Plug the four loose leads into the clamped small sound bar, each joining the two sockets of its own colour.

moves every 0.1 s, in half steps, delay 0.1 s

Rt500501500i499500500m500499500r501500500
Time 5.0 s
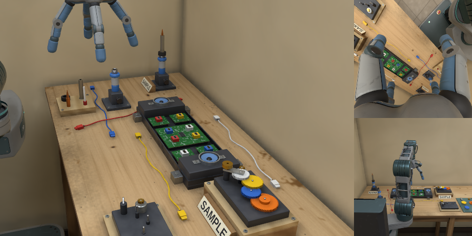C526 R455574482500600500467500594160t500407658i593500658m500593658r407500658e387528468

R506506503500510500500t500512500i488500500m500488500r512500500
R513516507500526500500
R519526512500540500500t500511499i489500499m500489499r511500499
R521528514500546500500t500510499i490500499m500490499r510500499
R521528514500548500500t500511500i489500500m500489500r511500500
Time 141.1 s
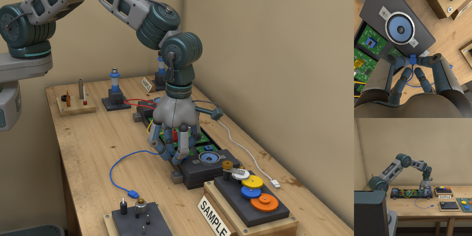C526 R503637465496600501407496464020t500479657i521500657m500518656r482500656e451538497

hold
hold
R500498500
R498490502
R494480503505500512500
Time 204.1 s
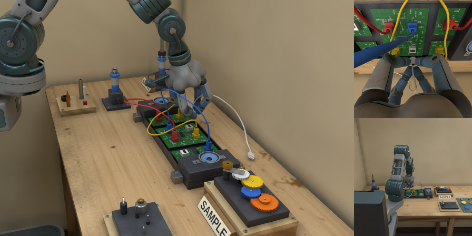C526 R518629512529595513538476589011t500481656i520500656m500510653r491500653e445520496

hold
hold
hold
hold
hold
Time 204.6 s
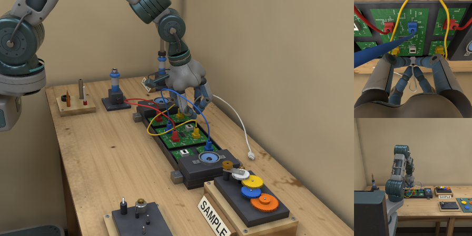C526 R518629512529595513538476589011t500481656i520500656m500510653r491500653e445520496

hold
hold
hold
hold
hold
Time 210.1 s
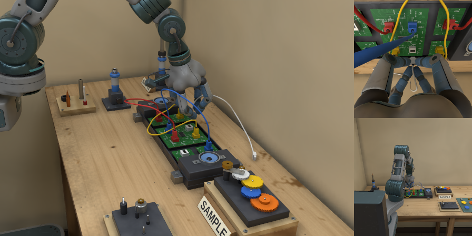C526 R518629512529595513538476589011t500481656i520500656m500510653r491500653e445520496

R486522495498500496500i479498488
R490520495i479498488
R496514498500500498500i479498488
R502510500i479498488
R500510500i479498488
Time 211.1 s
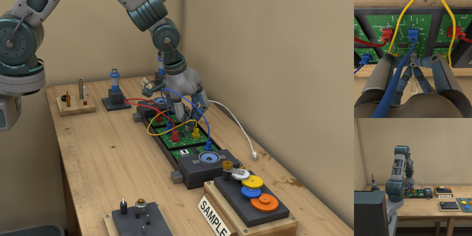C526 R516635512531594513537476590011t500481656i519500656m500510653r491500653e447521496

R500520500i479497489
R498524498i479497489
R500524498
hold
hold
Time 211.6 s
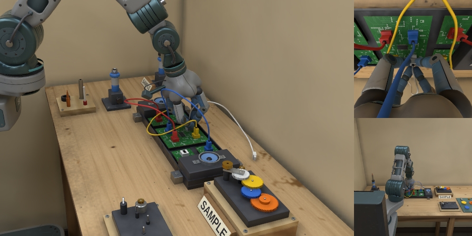C526 R516637512531594513537475590011t500481656i519500656m500510653r491500653e448522497

hold
R498508498t500512494i481500490m500489494r510500494
R498502498t500506497i488500494m500496498r503500498
R498498498t500497500i500500499m500509503r489500503
R498496498t500491501i508500501m500517504r481500504
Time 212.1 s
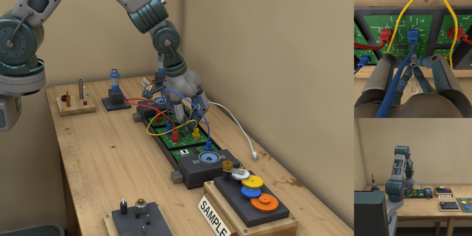C526 R516636512531594513537476590011t500481656i520500656m500511653r491500653e448522497

R498496498t500491501i509500501m500516504r482500504
R498496498t500492502i509500502
R500492500t500498501i504500501
R500484500i501500500
R500462500
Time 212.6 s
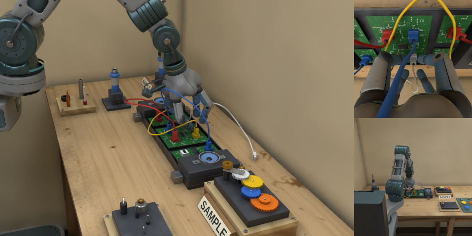C526 R516635512531594513537476590038t500470658i529500658m500528657r472500657e446521496

R502436500i499500500
R504416502498500504500
R508406503495500510500
R510402505495500512500
R512404503495500514500
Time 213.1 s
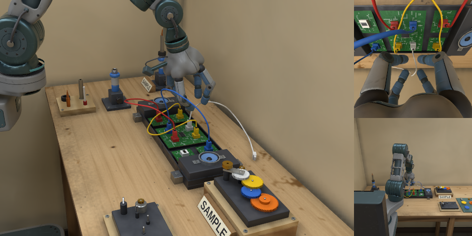C526 R517618512529595511538478590038t500471658i529500658m500528657r472500657e439516496

R510412505495500514500
R510428505495500512500
R506458503
hold
hold
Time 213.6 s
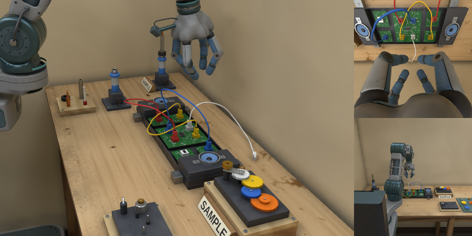C526 R519598513520598507539485591038t500471658i528500658m500528657r471500657e437514498

hold
hold
hold
R502500500
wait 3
B504500500
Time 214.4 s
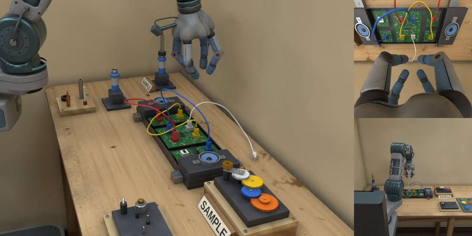C526 R519598513520598507539485591038t500471658i528500658m500528657r471500657e437515498

B516500500
B529500500
B534500500
B528500500
B514500500
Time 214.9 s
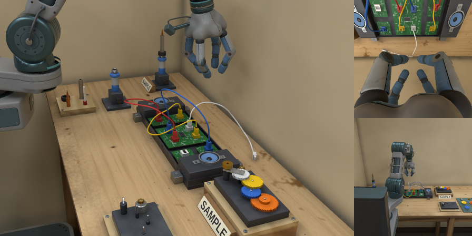C526 R531599517519598507539485591038t500471658i528500658m500528657r471500657e450515503

hold
hold
hold
hold
hold
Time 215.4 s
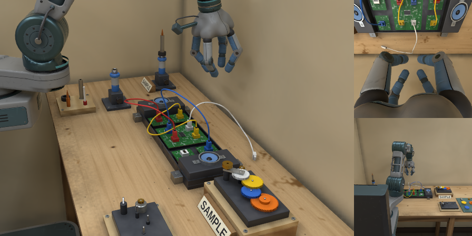C526 R532598517520598507539485591038t500471658i528500658m500528657r471500657e450515503

hold
R509512489498480502500
R516524475496458502500
R525536462494436503500
R530542454490422503500
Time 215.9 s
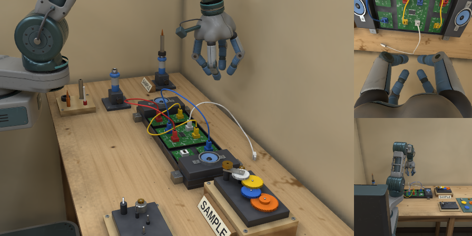C526 R534602514517598509521488597038t500471658i528500658m500528657r471500657e456518500

R532550451490414501500
R532554449490414499500
R535562445492416499500
R537572445492418499500
R541584445494426497500
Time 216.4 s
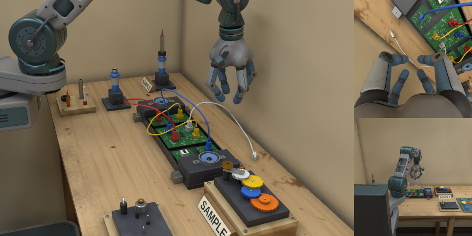C526 R542616501508599510448495586038t500471658i528500658m500528657r471500657e471532492

R540586451496438498500
R535574461498452500500
R529556470498464500500
R515532485498480498500
hold
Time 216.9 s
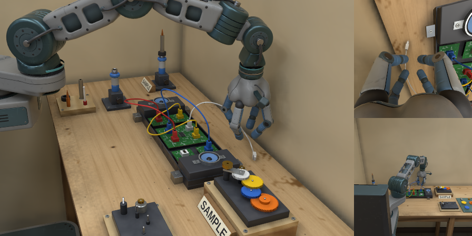C526 R551634490502599510415497553038t500471658i528500658m500528657r471500657e481549487

hold
hold
hold
R508512495502500500500
R515524489
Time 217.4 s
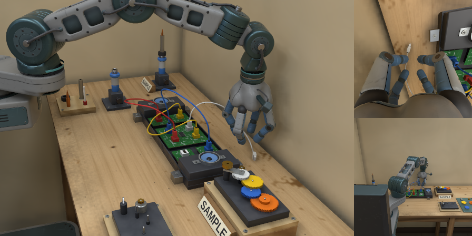C526 R551635490503599510415498552038t500471658i528500658m500528657r471500657e481550487

R519532488504500502500
R515532489
R509530493502500500500
R504526498
R498516500500502498500
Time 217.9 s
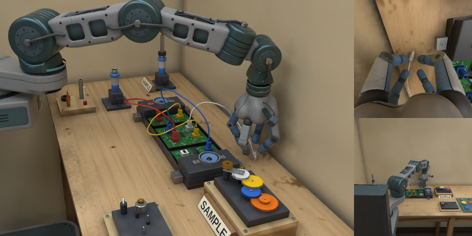C526 R555642487502599512415495552038t500471658i528500658m500528657r471500657e484560485

R494506501500504500500
R490498501500508500500
R492496503500508500500
R492496503498510500500
R492498503498510502500
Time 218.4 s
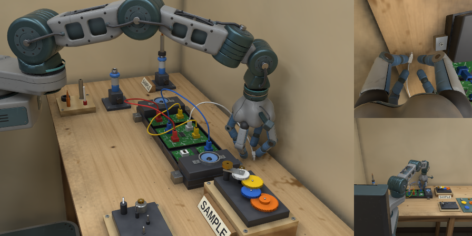C526 R553644488503599512418496557038t500471658i528500658m500528657r471500657e483556485

R494502503496510504500
R498502502496510504500
R500502504
hold
hold
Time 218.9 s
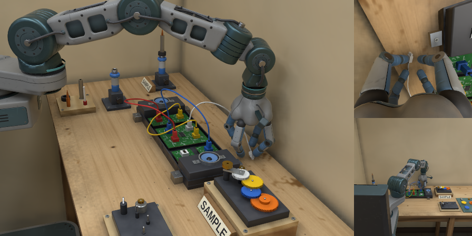C526 R552644488502600509422496563038t500471658i528500658m500528657r471500657e483556487

hold
hold
R500498500t500504500i496500500m500497500r503500500
R500494500500502500500t500507500i494500500m500495500r506500500
R500494498500506502500t500504498i494500498m500494498r506500498
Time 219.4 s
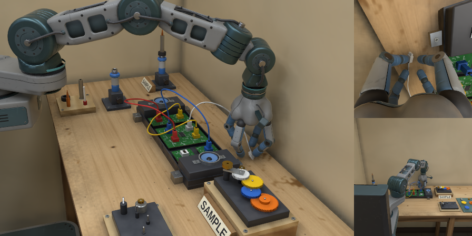C526 R552644488502600509422496563037t500472658i528500658m500528657r472500657e483556487

R500496498502510502500t500505500i495500500m500496500r504500500
R502498498502512502500t500505500i495500500m500496500r504500500
R502498498502512502500t500503501
R502500500502510502500t500503500i497500500m500496501r504500501
R502502500502508502500t500502499i498500499m500499499r501500499
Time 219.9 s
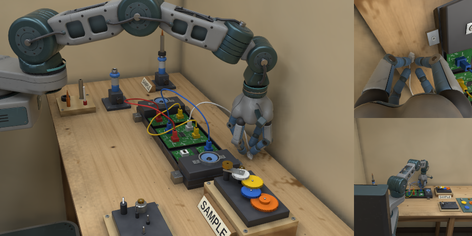C526 R552643488501599510428493569021t500480658i519500657m500521657r479500657e484557487

Rt500506498i492500497m500493497r507500497
Rt500509496i487500494m500488494r512500494
Rt500509496i486500494m500487494r513500494
Rt500506497i490500495m500490495
Rt500494503i508500504m500506504r494500504
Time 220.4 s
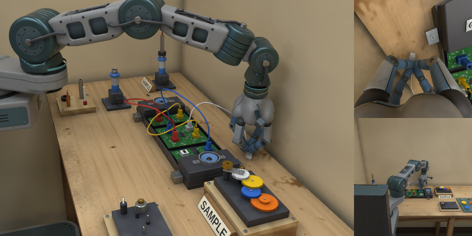C526 R553643488500599511430493571005t500488655i510500654m500512654r488500653e484558487

R500500500i508500504
hold
Rt500497501
hold
Rt500498501
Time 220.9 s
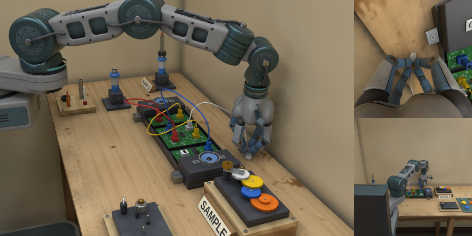C526 R553643488501599511430493571015t500483657i517500658m500517657r483500657e484558487

Rt500498501
hold
Rt500498501
Rt500490501i508500500m500508500r491500500
R500502502502500500500t500488501
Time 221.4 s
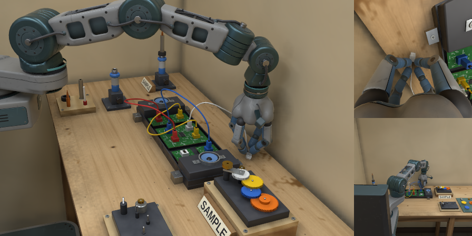C526 R553643488501599511430493571016t500482657i518500658m500517657r483500657e484558487

R500502502504500500500t500488500r493500500
R502498504506500501500t500498500
R502498504506500501500t500502499
R502500504t500504500
R502502504504500500500
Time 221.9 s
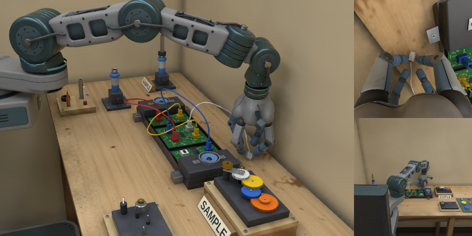C526 R553643489500599514430490571034t500472658i525500658m500525658r475500657e484560485

R500504502
R500508500
R500506500
R500506500
R500506500
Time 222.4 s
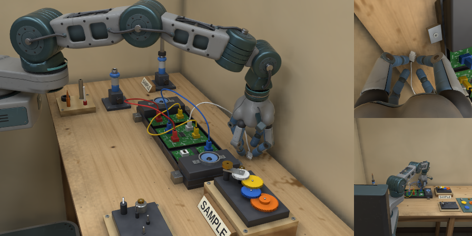C526 R553644489500599516430489571032t500474658i526500658m500525658r474500657e485562485

hold
hold
hold
hold
R498496498t500505500i495500500m500495500r504500500
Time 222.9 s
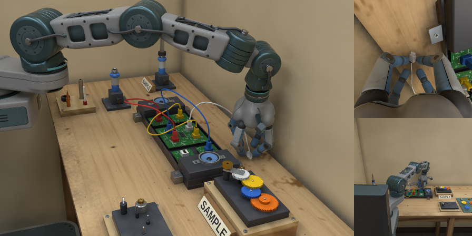C526 R553645489500599516430489571032t500475658i525500658m500525658r474500657e485562485

R498490498498504500500
R498488496496506500500t500506500i495500500m500495500r504500500
R498490496496508500500t500504500i495500500m500496500r505500500
R498496498496510500500t500502499i497500499m500497499r503500499
R496498498494512499500t500506497i491500496m500491496r509500496
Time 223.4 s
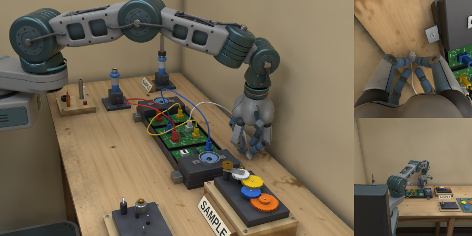C526 R553643489501599514433490574019t500481658i519500658m500519658r480500657e484558486

R496500500494510499500t500501500i499500500m500499500r502500500
R498502500496508502500
R500504500
R502506500500504500500t500498501r499500501
hold
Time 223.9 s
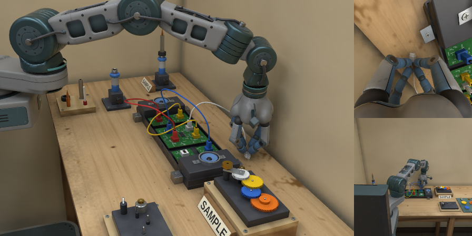C526 R552643488501599510439493579015t500483657i517500657m500517657r482500657e483556487

hold
R500504500
hold
Ri501500500
Rt500501499
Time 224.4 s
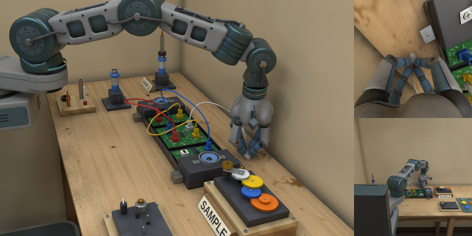C526 R552644488502599510440493579017t500481658i517500657m500518657r482500657e484556487

hold
hold
R498500502500502498500
R496500502498502496500
R494500499499502494500t500500501
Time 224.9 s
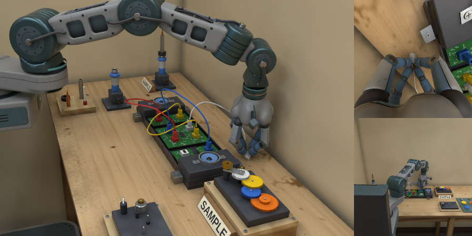C526 R552644488502599510440493580016t500482657i518500657m500518657r482500657e483555487

R494500499
R496500500500502496500
R498500502500502496500
hold
hold
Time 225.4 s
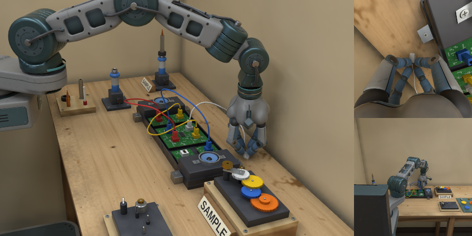C526 R551644488507599510441496581016t500482658i518500657m500518657r482500657e481550487

R500502500
Rt500499500
hold
hold
Rt500499500
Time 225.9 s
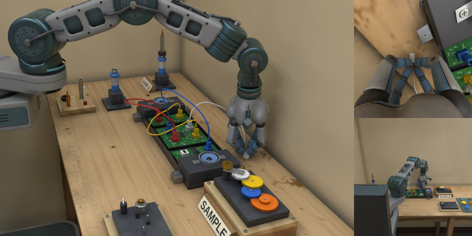C526 R551644488507599510441496581017t500482658i518500657m500518657r482500657e481550487

hold
Rt500495500i504500500m500504500r496500500
R498502502500502496500t500494500
R498504504501502492500t500494500m500504500
R498504504
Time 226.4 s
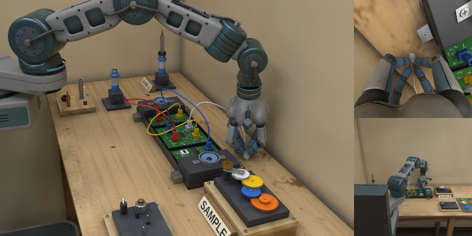C526 R551644489509599510442497581024t500478657i521500657m500521657r479500657e481548487

R500504504
R502504504502500504500
R500504502503500508500
R502506500503500510500t500501500
R502506500501500510500t500502500
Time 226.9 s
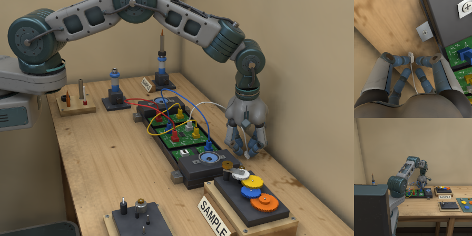C526 R551645489508599511442496581028t500475657i522500657m500522657r478500657e481550487

R500504502501500508500
hold
R498504500502500502500t500502499i497500499m500496498r504500498
hold
Ri497500499m500496499
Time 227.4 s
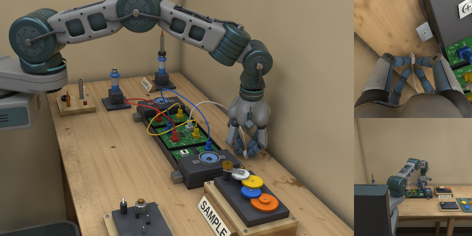C526 R551645489503599512442492581024t500478657i520500657m500521657r480500657e483554487

hold
R500502502r501500500
hold
hold
R502500502
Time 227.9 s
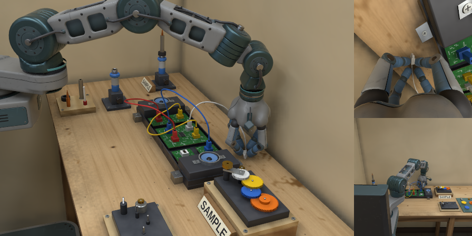C526 R551645489502599512442492581021t500478656i519500656m500518656r482500656e483555487

hold
hold
hold
hold
hold
hold
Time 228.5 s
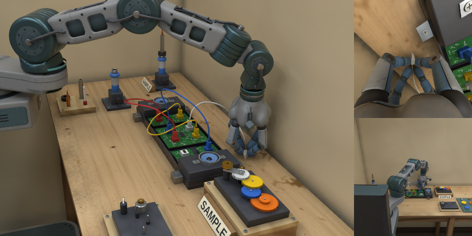C526 R551645490502599512442491581020t500479656i519500656m500518656r482500656e483555487

R498498500
R498494500
R500488500498500500500
R500484500496500498500
R500480502t500502502i498500502m500499502r501500502
R500482500498500498500
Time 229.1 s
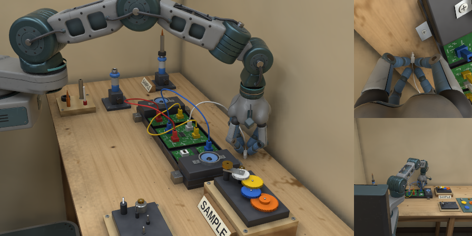C526 R551643490503599511442493581020t500479656i518500656m500518656r482500656e482552488

R500490498t500503501m500499501
Rt500502499i497500499m500497499r502500499
Rt500503500i500500499m500499500r501500500
Rt500502500
Ri501500500m500501500r499500500
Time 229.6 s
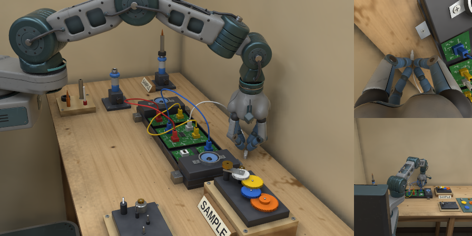C526 R551641490504599510442494581015t500482657i516500657m500516657r484500657e482551488

Rt500493500i508500501m500508500r492500500
R502500500498502502500
R504500498498504504500
R504500500498504504500
R502500498
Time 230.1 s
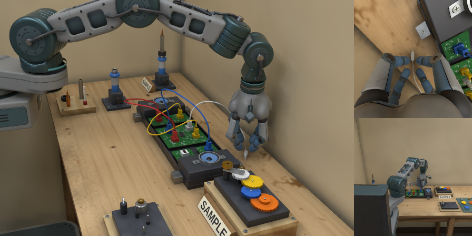C526 R552641489502600509444494583029t500476658i524500658m500524658r476500657e483552489

R500502500
R500508500
R500512500
R500514500
R500514500
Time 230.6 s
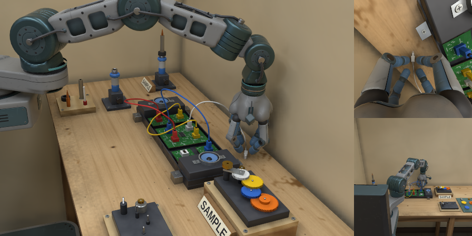C526 R552643489502600509444494583029t500476658i524500658m500524658r476500657e483554489

R500512500
R500508500
hold
R500502500
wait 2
Rt500506500i494500500m500495500r505500500
